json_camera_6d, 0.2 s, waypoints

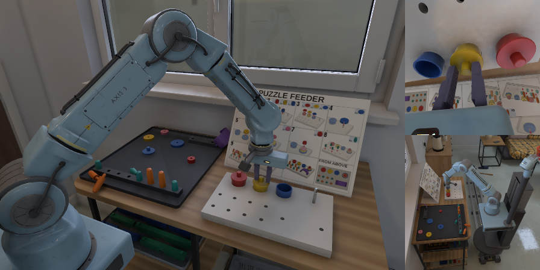R 171 125 791, 4 90 44, -90 -16 40, 23. Base. Camera 532, -3 -90 -44
{"arm": {"position": [0.171, 0.125, 0.791], "rotation": [-0.426, 0.415, -0.804, -0.904, -0.156, 0.399], "gripper": 0.023}, "base": [0.000, 0.000, 0.000]}

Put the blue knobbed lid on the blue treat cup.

{"arm": {"position": [0.169, 0.115, 0.787], "rotation": [-0.426, 0.415, -0.804, -0.904, -0.156, 0.399], "gripper": 0.023}, "base": [0.000, 0.000, 0.000]}
